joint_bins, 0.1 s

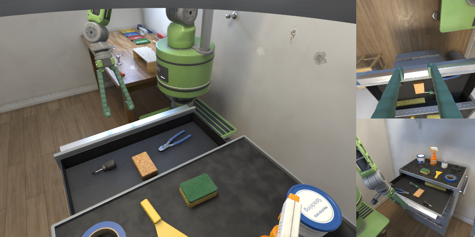R joints -13 37 119 54 30 -126, 530 233 978, 0 41 -91, -100 0 0, 80. Torso joints 109. Camera 696 995 1511, -41 -67 -62, -86 52 2

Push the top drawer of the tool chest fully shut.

127 135 127 137 125 118 146 128
